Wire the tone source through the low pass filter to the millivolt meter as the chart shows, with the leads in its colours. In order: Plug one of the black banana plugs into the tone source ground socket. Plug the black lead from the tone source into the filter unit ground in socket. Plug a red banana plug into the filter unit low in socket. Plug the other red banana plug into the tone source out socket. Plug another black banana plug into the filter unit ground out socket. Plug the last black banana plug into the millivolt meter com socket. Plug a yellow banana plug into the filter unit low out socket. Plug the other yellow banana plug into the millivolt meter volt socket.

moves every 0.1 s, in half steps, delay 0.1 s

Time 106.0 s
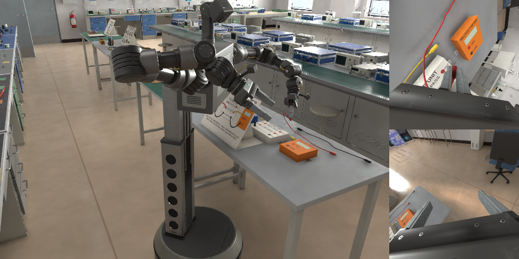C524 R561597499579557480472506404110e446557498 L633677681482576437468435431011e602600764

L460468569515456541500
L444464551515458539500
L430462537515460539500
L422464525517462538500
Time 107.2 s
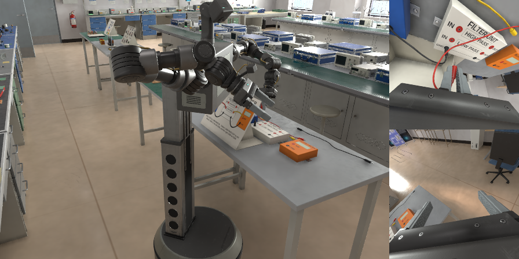C524 R561597499579557480472506404110e446556498 L596675703468578447575487435011e579594781

L498552500509490509500
L498532500504494503500
L498518502502496502500
L500508502
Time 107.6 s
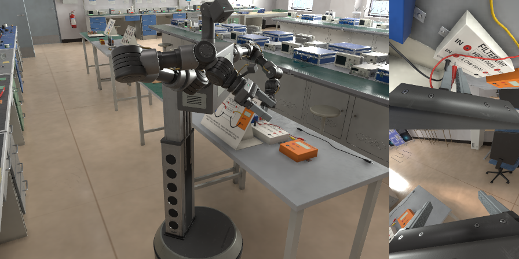C524 R561597499579557480472506404110e446556498 L596688704464579450581499442011e585598777

hold
hold
hold
hold
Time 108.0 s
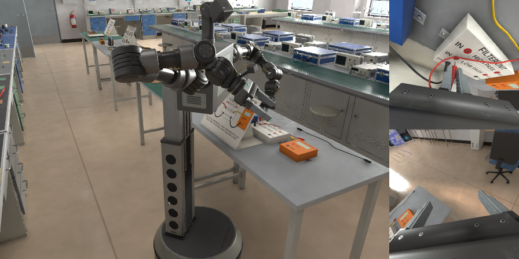C524 R561597499579557480472506404110e446556498 L596689704464579450582500442011e585599777

hold
hold
hold
L500510500
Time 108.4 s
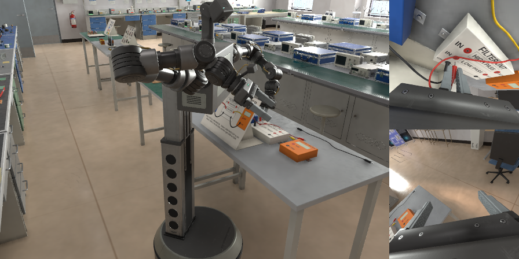C524 R561597499579557480472506404110e446556498 L596689704464579450582500442011e585599777

L500518500e509502495
L502514502e509498495
L505506507
L507502511
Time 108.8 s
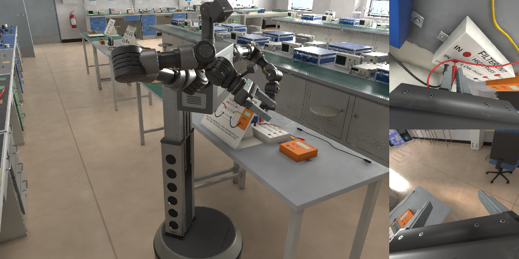C524 R561597499579557480472506404110e446557498 L596692704464579450582500442011e587599776

L510500515
L507500511
L502498504
L493494491
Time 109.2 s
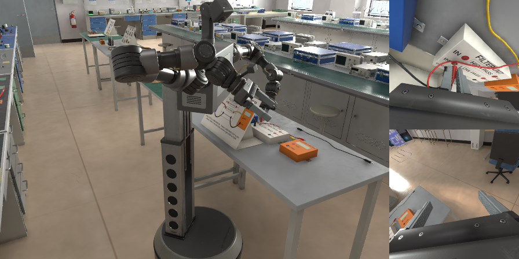C524 R561597499579557480472506404110e446556498 L598692706464579450582500442011e586599776

L488490481
L490492485
hold
hold
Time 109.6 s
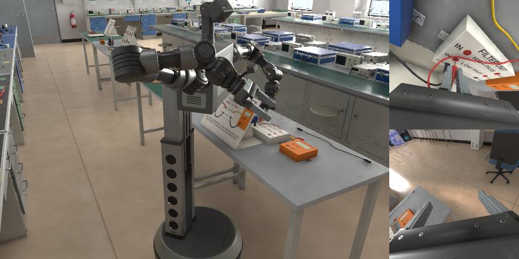C524 R561597499579557480472506404110e446556498 L596690704464579450582500442011e586599777

hold
L498500500
L498502498
L498506498
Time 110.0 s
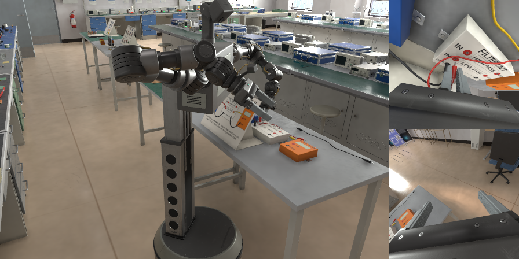C524 R561597499579557480472506404110e446556498 L596690704464579450582500442011e586598777

L500508498
L500510500
L500512500
L498514500
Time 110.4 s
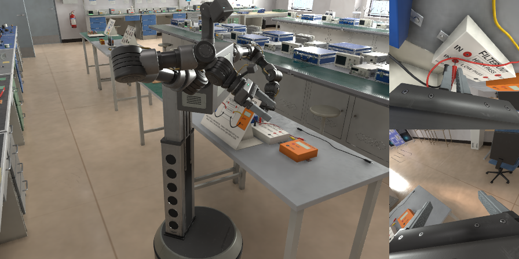C524 R561597499579557480472506404110e446556498 L596692704464579450582500442011e587599776

L498520500
L498526500
L500530502504500500500
L502528502
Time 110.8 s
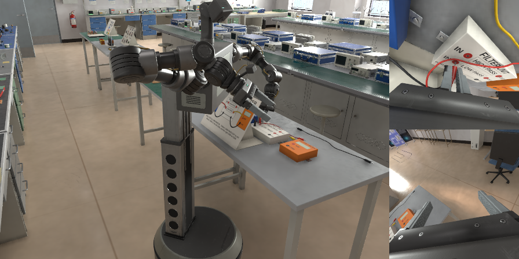C524 R560597499580557480472506404110e446556498 L595694703464578449581500442011e587600776

L502524504
hold
hold
hold
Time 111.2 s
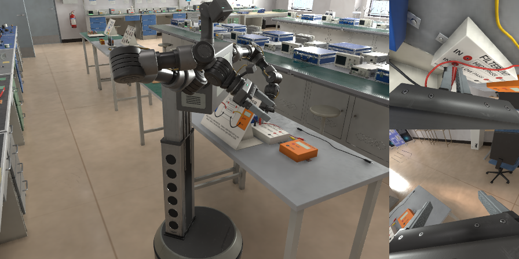C524 R560597499580557480472506404110e446557498 L595694703463578448581500442011e588601775

hold
hold
L500508500
L500500500
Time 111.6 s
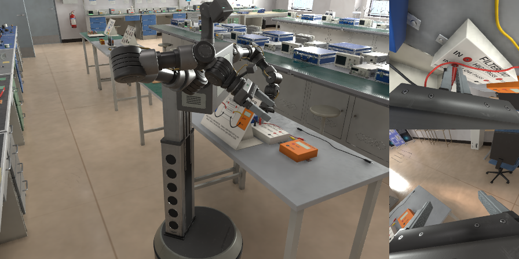C524 R561597499579557480472506404110e446557498 L595695703463578449581500442011e588601775

L500486500
L500472500
L500464500
L498474500
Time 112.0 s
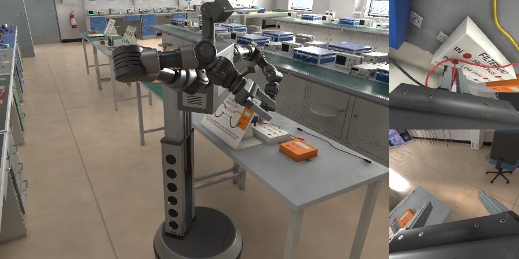C524 R562597499579557480472506404110e446556498 L596692704464579450582500442011e587600776

L500488500
hold
hold
hold
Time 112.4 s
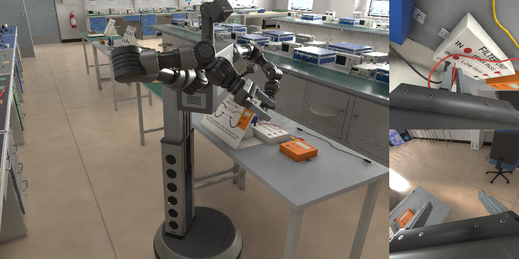C524 R561597499579557480472506404110e446556498 L596689704464579450582500442011e586598777

hold
hold
hold
hold
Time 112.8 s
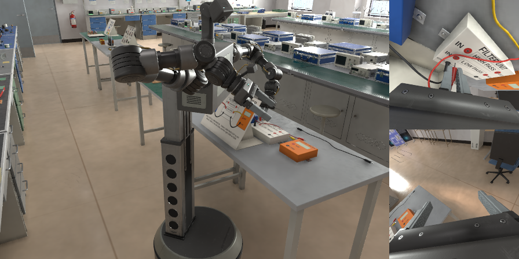C524 R561597499579557480472506404110e446556498 L595689704464579450582500442011e586598777

L500500500
hold
L500500500498500500500
L500506500493500505500
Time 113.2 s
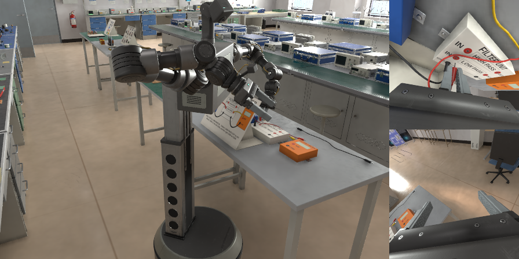C524 R561597499579557480472506404110e446556498 L596689704464579450582500442011e586598777

L500512502487500510500
L502514502
L502510502496500502500
L500508500
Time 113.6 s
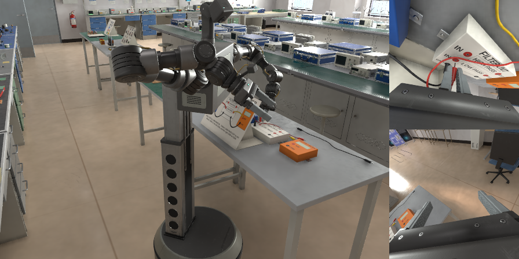C524 R561597499579557480472506404110e446556498 L596692704461574445581500442011e587600776

L498508498
L500510498
L500512500
L500512500
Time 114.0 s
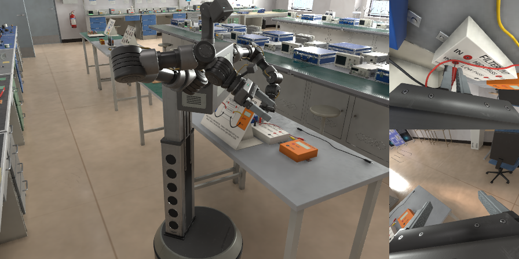C524 R561597499579557480472506404110e446556498 L596693704461574445581500442011e588601775

L500510500
hold
L500506500
hold
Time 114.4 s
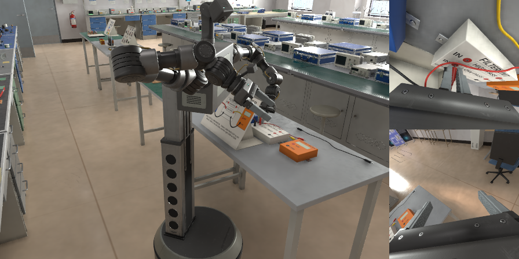C524 R561597499579557480472506404110e446556498 L596695704461574445581500442011e588601775

hold
L500500500500500500510
L500500500500500500509
hold
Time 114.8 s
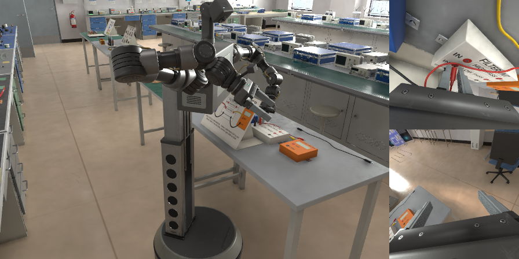C524 R561597499579557480472506404110e446557498 L596695704460573445581500442021e588602775

hold
hold
L500496500
L500492500
L500492500
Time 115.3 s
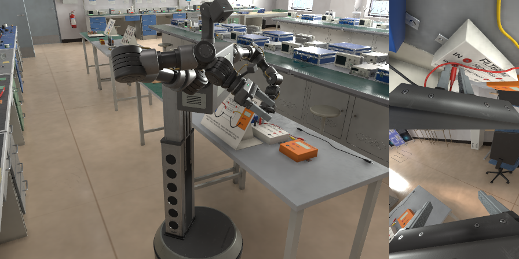C524 R561597499579557480472506404110e446556498 L596695704460574445581500442020e588601775

hold
hold
L500500500500500500480
hold
hold
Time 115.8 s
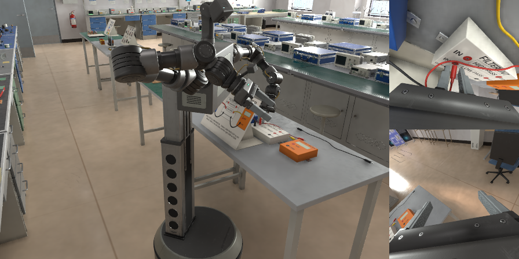C524 R561597499579557480472506404110e446556498 L596694704460574445581500442020e588601775

hold
hold
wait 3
L500492500
L500484500
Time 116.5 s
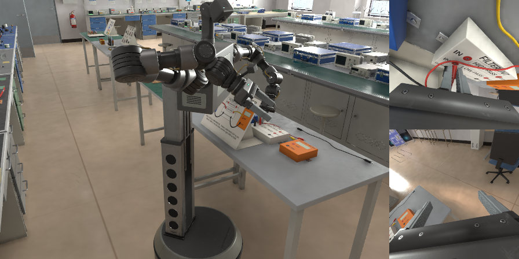C524 R561597499579557480472506404110e446556498 L596694704460574445581500442011e588601775

L500478500
L500480500
L500488500
L500496500
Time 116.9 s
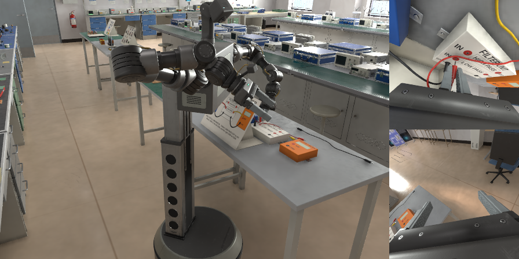C524 R561597499579557480472506404110e446556498 L596690704461574445581500442011e586599776

hold
hold
hold
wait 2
L500504500
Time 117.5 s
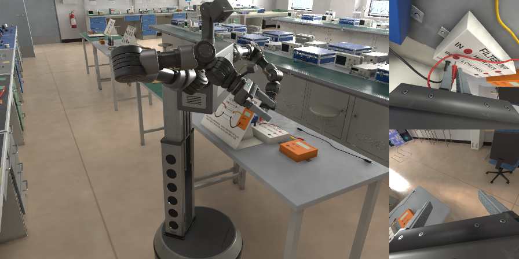C524 R561597499579557480472506404110e446556498 L596689704460574445581500442011e586599776

L500508502
L500510502
L500510500
L500510500
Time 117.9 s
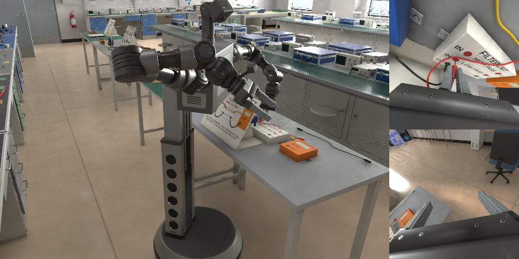C524 R561597499579557480472506404110e446556498 L596691704460573445581500442011e587600776

L500512500
L500514500
L500516500
L500518500
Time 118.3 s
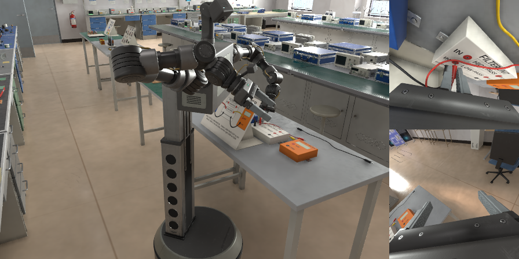C524 R561597499579557480472506404110e446556498 L596693704460573445581500442011e588601775

L500518502
L500518502
L500518500
hold
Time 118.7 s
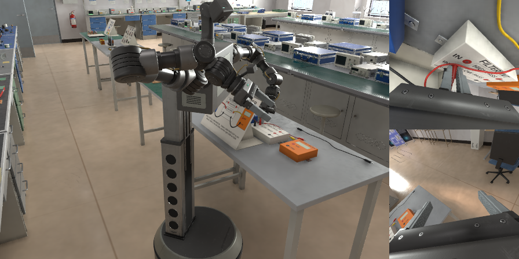C524 R561597499579557480472506404110e446557498 L596695704460573444581500442011e588602775

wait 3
L500504500
L500498500
hold
hold
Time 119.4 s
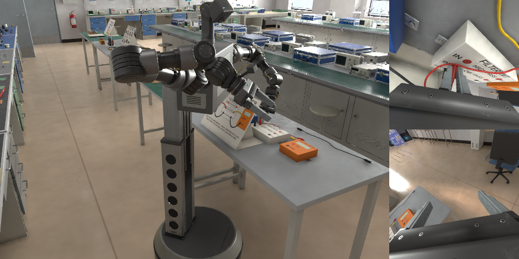C524 R561597499579557480472506404110e446557498 L596695704460573445581500442011e588602775

hold
L500498500500500500510
hold
hold
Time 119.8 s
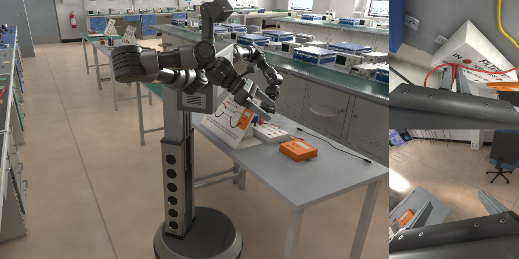C524 R561597499579557480472506404110e446556498 L596695704460573445581500442011e588602775

hold
L500498502
L502494504
L505488507500500498500
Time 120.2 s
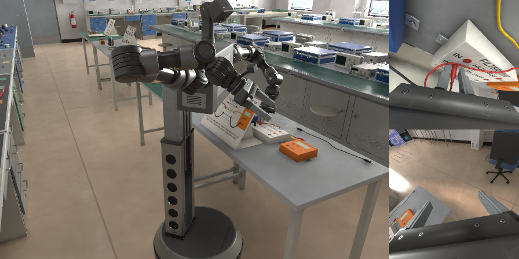C524 R561597499579557480472506404110e446556498 L596695704460573445581500442021e588602775

L510474513499502494500
L514458518496506486509
L517434520493512473500
L518414516487518459500
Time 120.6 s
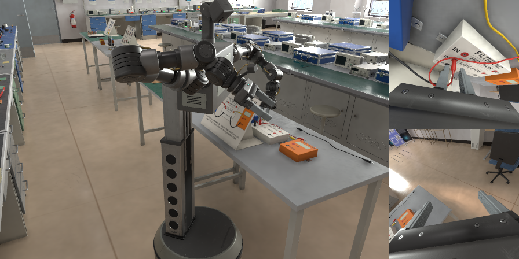C524 R561597499579557480472506404110e446556498 L598688707465575445579493439030e585598777

L520408512488522451500
L525412507490524447500
L537426491491526445500
L553442475493526442500
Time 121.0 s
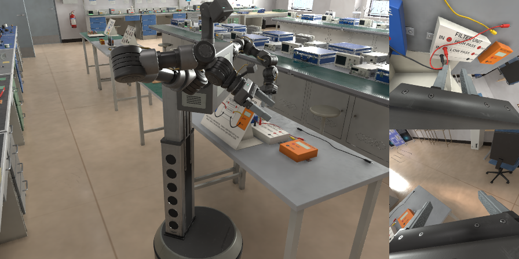C524 R561597499579557480472506404110e446557498 L603669709484580443560461430030e570590785

L566464462497528442500
L571482453501528441500
L570496447505530443500
L568504447507530445500
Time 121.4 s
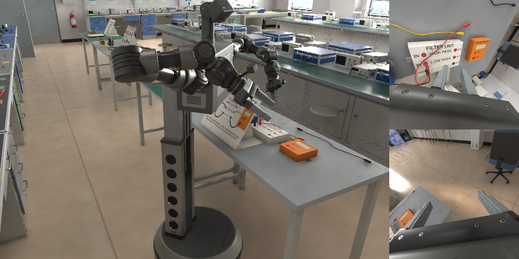C524 R561597499579557480472506404110e446556498 L617662701507582443523443421030e570589785

L568512447511530444500
L568516447514530446500
L566522446516530448500e563522468
L566526446518530449500e566520460
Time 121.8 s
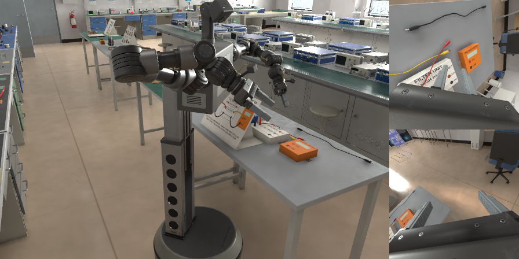C524 R561597499579557480472506404110e446556498 L631665690527580446481449416030e581593780

L568532445520532451500
L562542450523530457500
L553556457522526461500
L542570465522526465500
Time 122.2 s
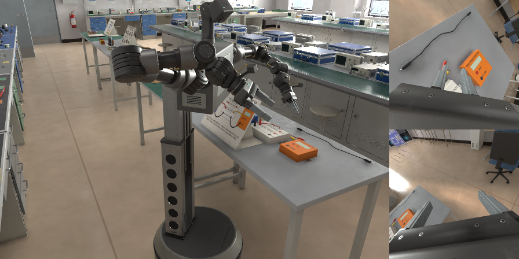C524 R561597499579557480472506404110e446556498 L645672678541576450448474418030e595598771

L526580481521522471500
L513582492517520476500
L504566500510512483500
L498550502507506491500
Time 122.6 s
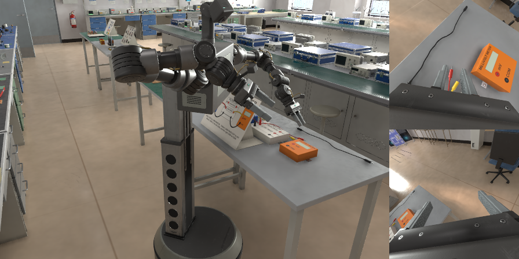C524 R561597499579557480472506404110e446556498 L651688674548574453433497426030e601608764

L498532502503502496500
L500518500
L500508500
hold
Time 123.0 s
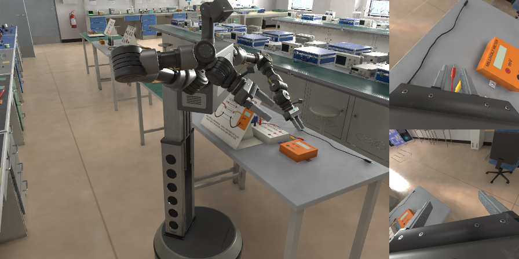C524 R561597499579557480472506404110e446556498 L651693674550573453432501427030e601612762

hold
L498500502500502500500
hold
L500500500500500500500
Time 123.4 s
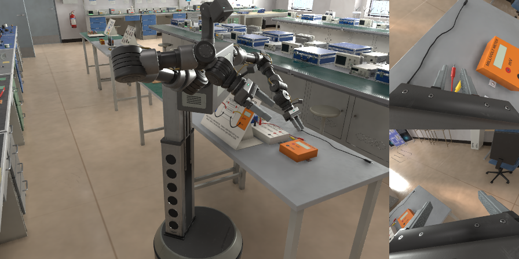C524 R561597499579557480472506404110e446556498 L650694675550573453431500428030e601612762

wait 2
L502510498
L501524494500498500500
L503538490500496500500
L507548487500496500500
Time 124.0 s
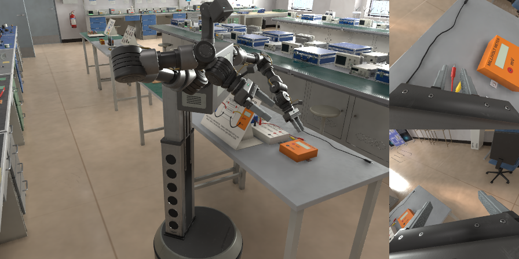C524 R561597499579557480472506404110e446556498 L651696674550573453432500427030e602614761

L505550489500496502500
L503542494500496500500e510522479
L502526496
L502514498
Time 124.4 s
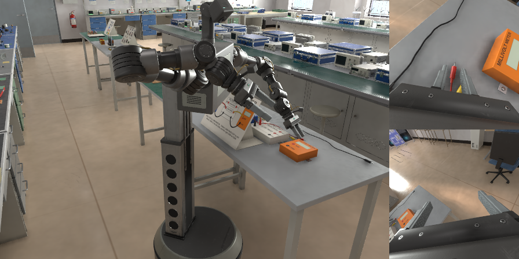C524 R561597499579557480472506404110e446556498 L652706672551573455434500425030e604620756

hold
hold
L498502500500500502470
hold
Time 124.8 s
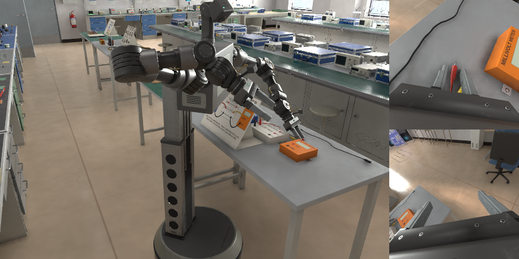C524 R561597499579557480472506404110e446556498 L652708671551573455434500425030e604621755

hold
hold
hold
hold
hold
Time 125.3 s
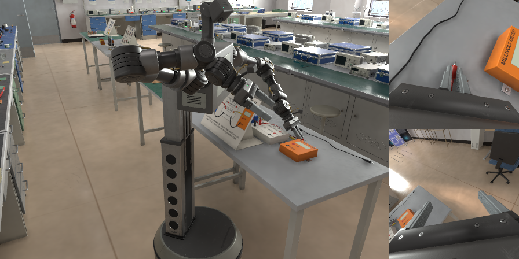C524 R561597499579557480472506404110e446556498 L652708671551573455434500425012e604621755

hold
L500494500
L500484500
L502466500498498502500
L498450502495494505500
L489430511491490511500
